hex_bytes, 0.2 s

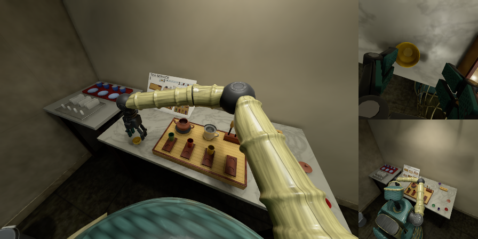R -252 555 478, 1 100 -1, 95 -1 -30, 74. Base. Camera 653, 0 67 74, 100 0 0

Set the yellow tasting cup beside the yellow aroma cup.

7E87408A0800800800567800800800
